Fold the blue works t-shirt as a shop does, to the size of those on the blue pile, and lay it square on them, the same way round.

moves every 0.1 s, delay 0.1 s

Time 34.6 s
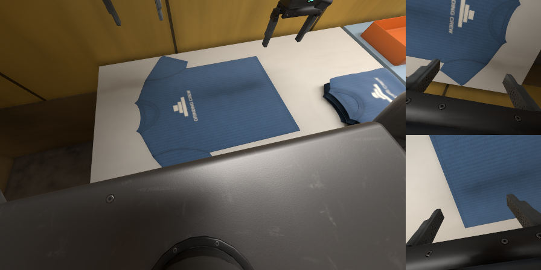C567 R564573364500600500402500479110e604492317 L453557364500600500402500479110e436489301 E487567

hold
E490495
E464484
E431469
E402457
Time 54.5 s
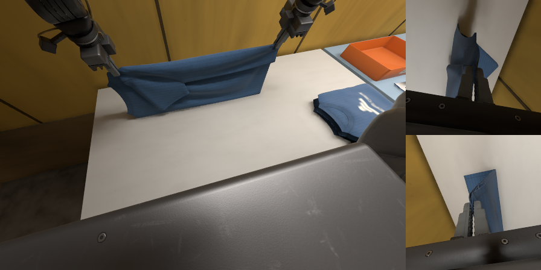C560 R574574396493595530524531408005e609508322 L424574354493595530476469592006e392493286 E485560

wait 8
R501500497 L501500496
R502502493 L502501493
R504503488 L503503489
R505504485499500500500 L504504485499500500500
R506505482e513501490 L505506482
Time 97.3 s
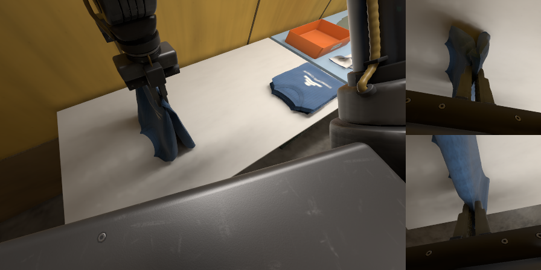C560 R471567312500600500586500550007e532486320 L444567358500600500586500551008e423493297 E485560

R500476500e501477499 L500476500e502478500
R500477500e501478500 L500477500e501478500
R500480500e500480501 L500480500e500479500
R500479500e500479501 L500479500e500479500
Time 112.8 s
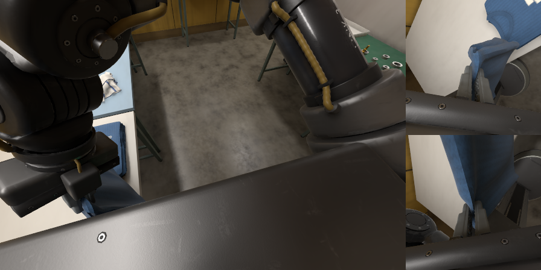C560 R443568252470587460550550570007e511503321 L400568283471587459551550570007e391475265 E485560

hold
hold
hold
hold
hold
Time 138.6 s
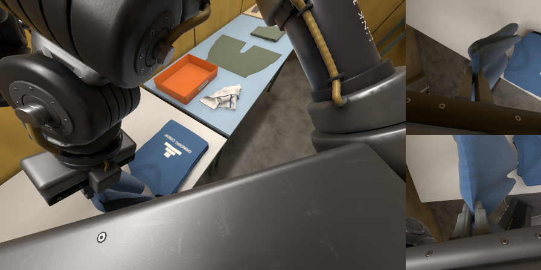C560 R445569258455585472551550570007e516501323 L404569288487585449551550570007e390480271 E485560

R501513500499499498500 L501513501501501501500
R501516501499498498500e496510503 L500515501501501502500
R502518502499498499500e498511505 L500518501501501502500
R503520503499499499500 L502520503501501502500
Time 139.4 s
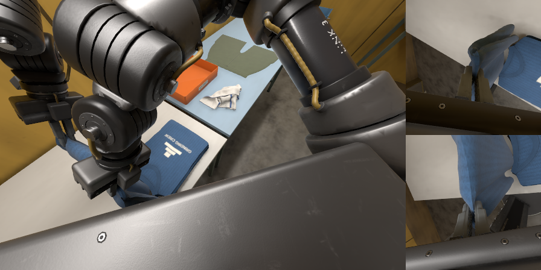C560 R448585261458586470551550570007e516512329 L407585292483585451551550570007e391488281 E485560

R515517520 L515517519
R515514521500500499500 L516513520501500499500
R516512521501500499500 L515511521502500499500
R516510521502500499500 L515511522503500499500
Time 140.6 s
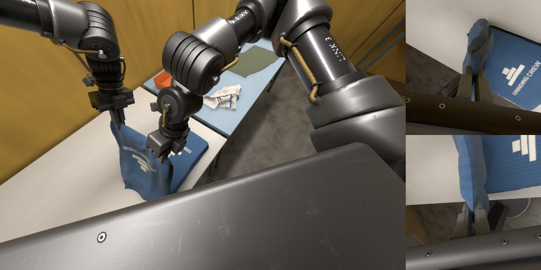C560 R466602286462589475553543572007e537524342 L425602316487589456553544573007e406503300 E485560

R513519518502500499500e514511505 L513519518502500498500
R513520517502500499500e514511505 L512520517502500499500e508522512
R512520517502500499500 L512521517502500499500
R512520517502500499500 L512521517502500499500
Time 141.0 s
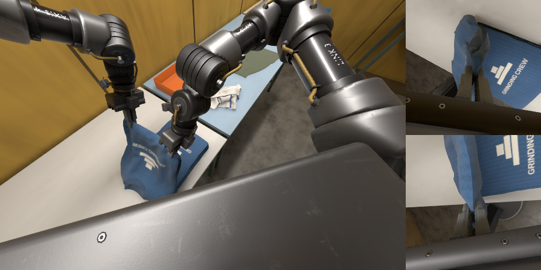C560 R471610293464590477554541574007e543530344 L430610323489590458554541574007e410511305 E485560

R512520517502500498500 L513520517502500499500
R513520517502500498500 L513520516503500498500
R513521516502500498500 L512520516503500498500
R512521516503500498500 L511521516503500498500
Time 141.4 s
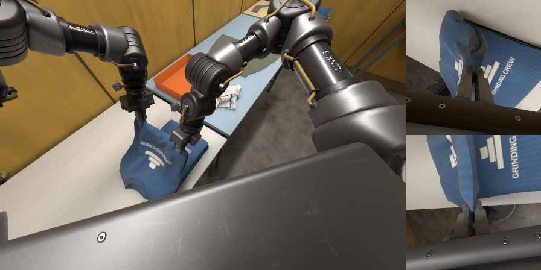C560 R477620301466592479555537575007e550538346 L436620331491592461555537575007e416521310 E485560

R511521515504500498500 L511521515504500498500
R511521515504500497500 L511522515504500498500e503523506
R511522515503500497500 L511522515504500498500
R511522516503500497500 L511523515504500498500
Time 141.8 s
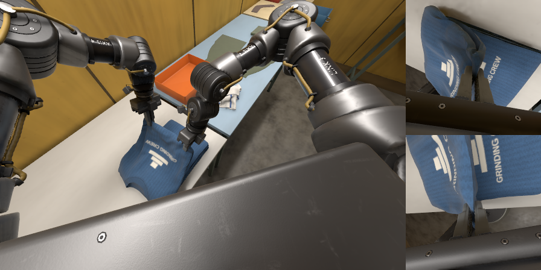C560 R482629307470594484556532576007e553543347 L440629337494594465556532576007e420531313 E485560

R511522515504500497500 L511522516505500498500
R511522515504500497500 L512522515504500498500
R511521515503500497500 L511521515504500498500e507524504
R511522515502500497500e505509500 L511521515504501498500e510524503
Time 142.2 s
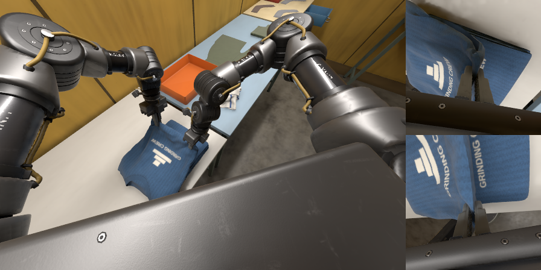C560 R486638313474596488557526578007e555549347 L445638344496596471557526578007e424539314 E485560

R512522515502500497500 L511522515504501499500e513527502
R511521514502500497500 L510521515504500500500e515526502
R511519514501499497500 L510520514504500500500
R510516512 L508516513503501501500
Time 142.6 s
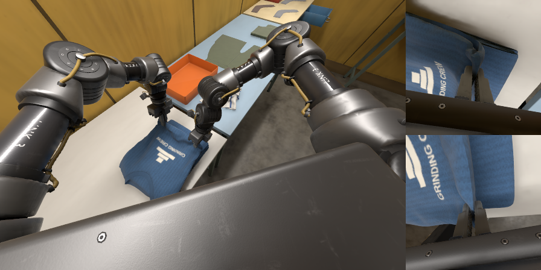C560 R490646318477597489558522578007e557551347 L449646349497597475558522579007e429548315 E485560

R509513511500499498500 L508514512502501502500
R508511510500500497500 L507512511502500502500
R507509509 L507509510502500502500
R506506507499500498500 L505506508502500501500
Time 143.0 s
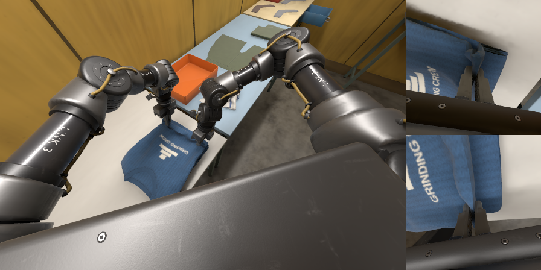C560 R494652323481597488558521579007e559555347 L452652354494597477558522579007e441556314 E485560

R505504505 L504504506502501501500
R503502503 L501503504
hold
R500501501
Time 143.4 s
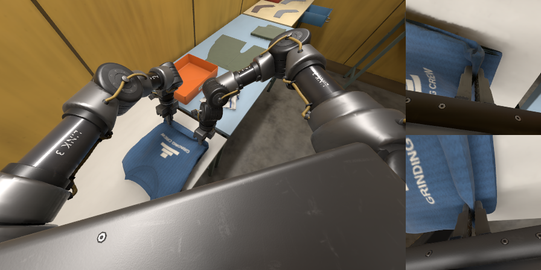C560 R495653325481597487558521578007e560555347 L453653356493597479558521579007e444558314 E485560

hold
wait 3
R499498498500499499500 L499498499
R497494496 L497495496
R495491493 L495490494501500501500
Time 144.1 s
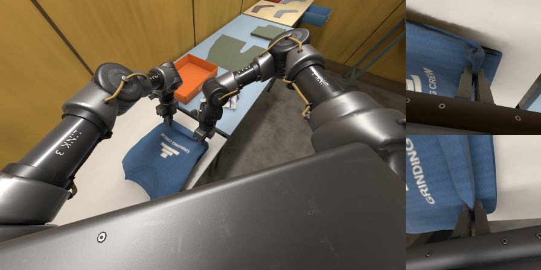C560 R495652324482597487558521579007e559555347 L453652355493597479558521579007e441556314 E485560

R493488491499500500500 L493487492
R491484488498500500500 L491484488500500502500
R490481486498500500500 L489481486499500502500
R489479483497500500500 L489478484498500502500
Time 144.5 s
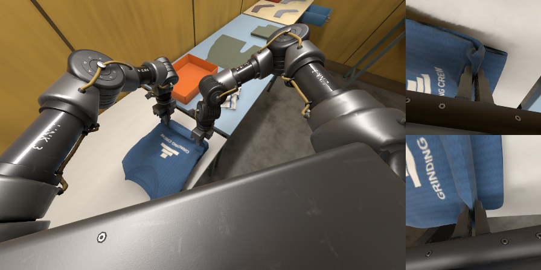C560 R492647320482597485558523578007e556551347 L450647351490597479558522579007e432548315 E485560

R487477482497500501500 L487476482497500502500
R486475480496499501500 L486475481497500503500
R487475480496499501500 L486475481497500504500
R487475481495500502500e491484499 L486475481497501503500e487475496
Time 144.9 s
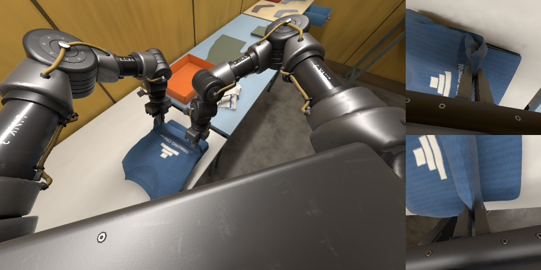C560 R487637313481596480557527578007e552546347 L444637344487596476557527578007e424539314 E485560

R487475481495500502500e492485499 L486475481496501503500e490471495
R486475480496500502500e492487498 L486475480496500503500e491472495
R486476480496499502500e491489498 L486476480496500503500e489476494
R486476481496499502500e491488498 L486476480497500503500e491474493
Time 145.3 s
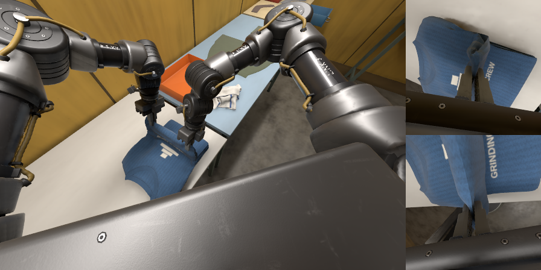C560 R481627305478594475556533576007e548540346 L439627336482594472556533576007e419528312 E485560

R485475480496500502500e490487497 L485475481497500503500e492472492
R486476480497500502500 L486475480497500503500
R486476480497500501500 L486475480497500502500
R486476480497499501500 L486476480498500502500
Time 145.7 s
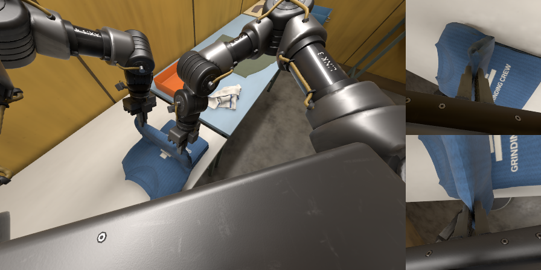C560 R475617297476592470555538574007e543535345 L433617328478593469555538575007e414518308 E485560

R486476480497499501500 L485476480498500502500e489475488
R485476479 L485477480498500502500e495472487
R486476479498500501500 L486476480498500502500
R487477480497500501500 L486476479498500502500
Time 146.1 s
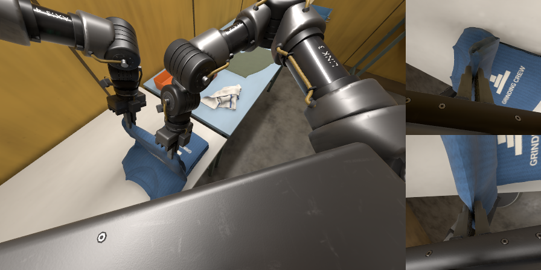C560 R469607288475591467554541574007e537528343 L426607320476591467554541574007e409507302 E485560

R486477480497500501500 L486476480498500502500
R485476480498500501500 L485477480
R485477479498500502500 L485477480498500501500
R485477480498500502500 L485476479497500501500e493478483
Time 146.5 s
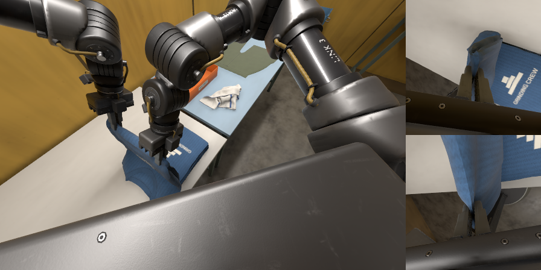C560 R463597280474590465554544572007e531523339 L420597312474590465553543573007e402499296 E485560

R485476479497500502500 L486476479497500502500e500473481
R486476480 L487476479497500502500e500474480
R486477479497499502500 L487476480498500502500
R485477479 L485476480498500502500
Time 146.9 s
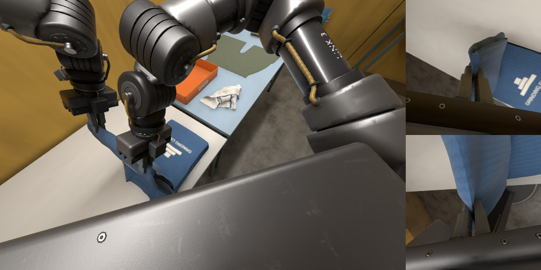C560 R457588272472588462553547571007e525518336 L414588303472588462552547571007e400489287 E485560

R485477480498500501500 L484477480498500502500
R485476480498500501500 L485477479498500501500
R486477480e487483486 L487478480
R488479481 L488478482
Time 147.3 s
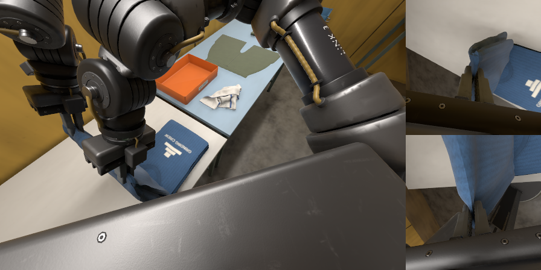C560 R451578264471587459551550570007e519511330 L408578295471587461552549570007e396482278 E485560

R489481484 L489481484499500501500e501482478
R491483486 L490484486e507481479
R492486489 L492486489e506484483
R495490492 L495489492
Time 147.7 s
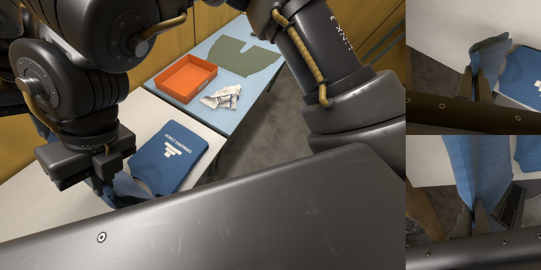C560 R446570257471587459551550570007e515506326 L403571289470587460551550570007e396475269 E485560

R496493495 L496492494
R498496497
R499498499
hold
